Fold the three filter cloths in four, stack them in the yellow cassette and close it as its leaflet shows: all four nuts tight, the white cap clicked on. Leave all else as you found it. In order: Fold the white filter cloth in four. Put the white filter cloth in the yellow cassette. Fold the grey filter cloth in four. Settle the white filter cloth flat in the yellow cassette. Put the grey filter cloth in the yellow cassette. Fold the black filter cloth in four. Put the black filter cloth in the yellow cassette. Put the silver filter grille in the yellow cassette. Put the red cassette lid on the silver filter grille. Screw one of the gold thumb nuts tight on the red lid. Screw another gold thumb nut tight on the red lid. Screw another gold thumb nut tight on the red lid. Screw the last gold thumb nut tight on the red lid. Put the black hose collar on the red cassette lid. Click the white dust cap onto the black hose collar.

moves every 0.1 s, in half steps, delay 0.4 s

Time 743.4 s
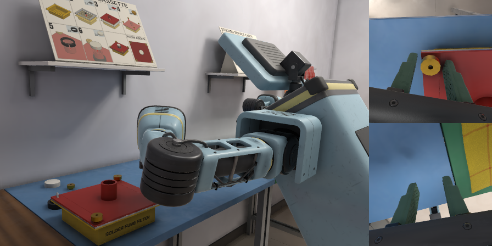C509 R574585569500600500573500568035e640537609 L486587452499600500416499445039e495543376

hold
L500500500500494500500
L499500499500458500500
L497500500501420501500
L499500501501402501500
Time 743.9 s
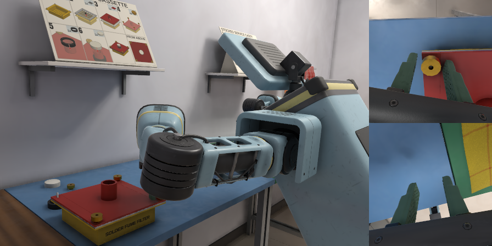C509 R574585569500600500573500568035e640537609 L486587452500600500416500445039e495541376

L500500500500400500500
L500500500500400500500
L500500500500400500500
L500500500500398500500
L500500500500398500500
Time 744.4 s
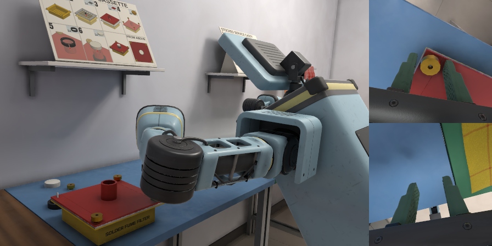C509 R574585569500600500573500568035e640537609 L486587452500600500468500405039e495541376

L500500500500400500500
L500500500499400501500
L500500500499398501500
L500500500500400500500
L500500500501400501500
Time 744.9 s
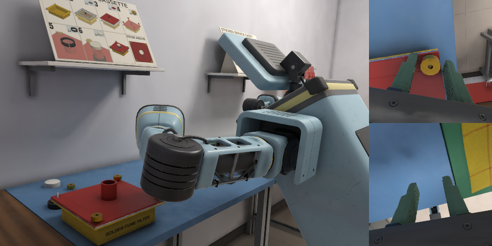C509 R574585569500600500573500568035e640537609 L486587452501600500557500418039e495541376

L500500500501398501500
L500500500500398500500
L500500500500400500500
L500500500500412500500
L499500501500448500500
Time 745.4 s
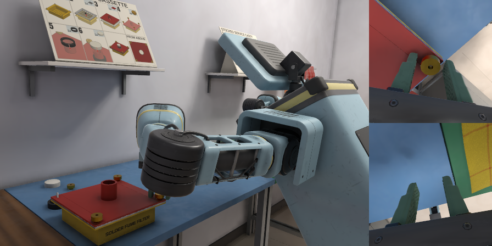C509 R574585569500600500573500568035e640537609 L486587452500600500600500498039e496539376

hold
L500500500
hold
hold
L501500499500500500496
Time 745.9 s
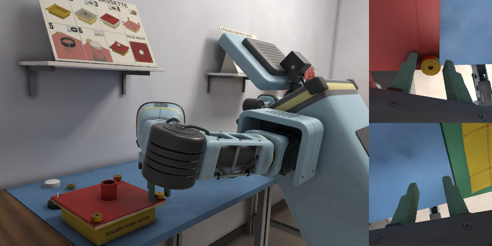C509 R574585569500600500573500568035e640537609 L485587452500600500584500555039e496535376

hold
L500500500500500500496
hold
L500500500500500500496
hold
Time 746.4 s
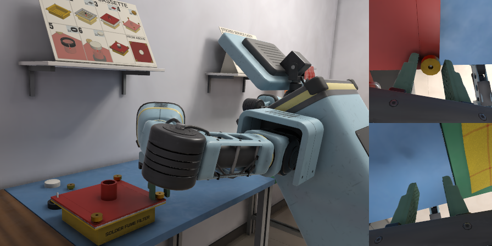C509 R574585569500600500573500568035e640537609 L486587452500600500584500555035e496537376

L500500500500500500496
hold
L500500500500500500496
hold
hold
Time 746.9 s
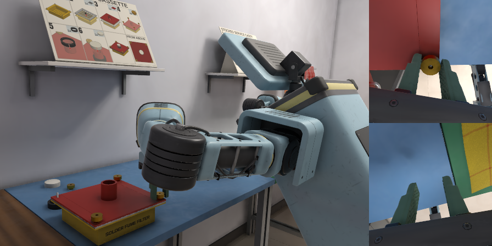C509 R574585569500600500573500568035e640537609 L486587452500600500584500555025e496536376

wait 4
L500500500500510500500
L500500500500540500500
L500500500500568500500
L500500500500578500500
L500500500500580500500
L500500500500580500500
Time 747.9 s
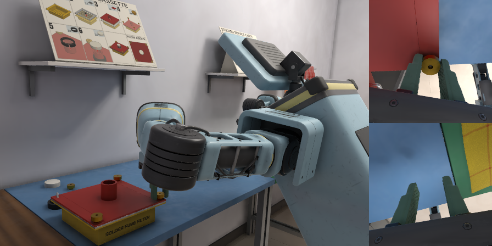C509 R574585569500600500573500568035e640537609 L486587452500600500590500544025e496537376

L500500500500580500500
L500500500500496500500
hold
hold
hold
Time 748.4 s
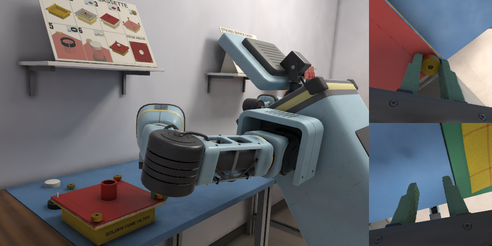C509 R574585569500600500573500568035e640537609 L486587452500600500596500473026e496540376

hold
L500500500500500500514
hold
hold
hold
hold
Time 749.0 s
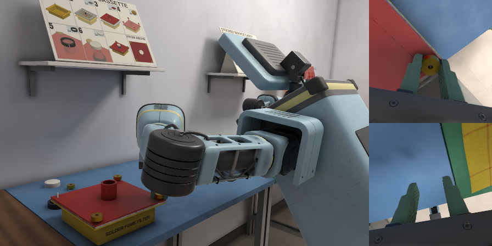C509 R574585569500600500573500568035e640537609 L486587452500600500599500488025e496539376

L500500500500488500500
L500500500500450500500
L500500500500414500500
L500500500500400500500
L500500500500396500500
L500500500500398500500
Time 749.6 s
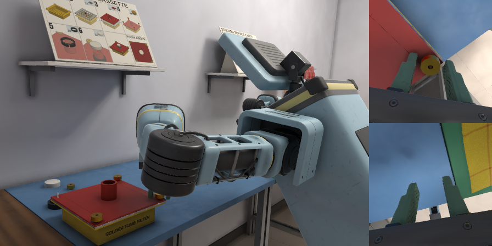C509 R574585569500600500573500568035e640537609 L486587452500600500600500496039e496538376

L500500500500428500500
L500500500500468500500
hold
hold
hold
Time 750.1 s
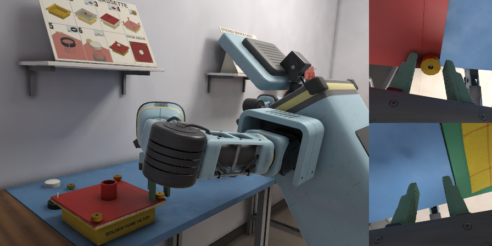C509 R574585569500600500573500568035e640537609 L486587452500600500565500576039e496534376

L500500500500500500496
hold
L500500500500500500496
hold
L500500500500500500496
hold
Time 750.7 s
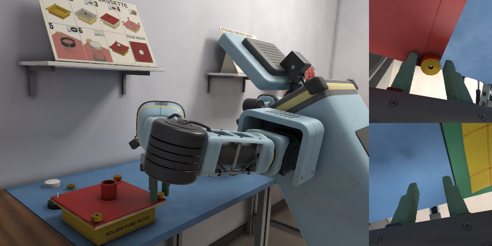C509 R574585569500600500573500568035e640537609 L486587452501600500559500580035e497534376

L500500500500500500496
hold
hold
L500500500500500500506
hold
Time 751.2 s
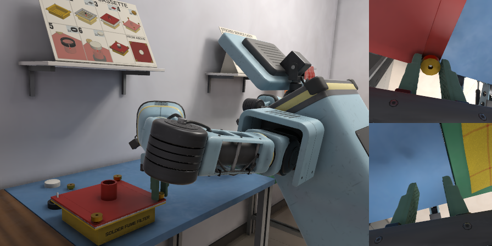C509 R574585569500600500573500568035e640537609 L486587452501600500559500580027e496534376

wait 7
L500500500500504500500
L500500500500512500500
L500500500500518500500
L500500500500522500500
L500500500500522500500
L500500500500522500500
L500500500500522500500
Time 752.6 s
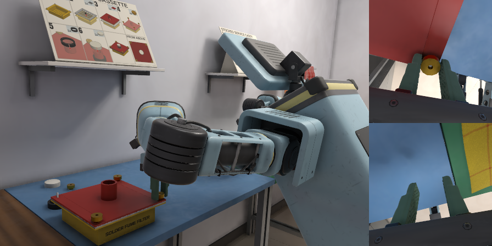C509 R574585569500600500573500568035e640537609 L486587452500600500565500576026e496534376

L500500500500522500506
L500500500500522500500
L500500500500522500506
L500500500500522500500
L500500500500524500500
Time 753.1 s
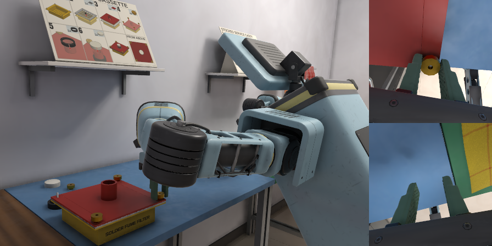C509 R574585569500600500573500568035e640537609 L486587452500600500579500561025e496535376

L500500500500522500500
L500500500500516500500
L500500500500512500500
L500500500500510500500
L500500500500500500500
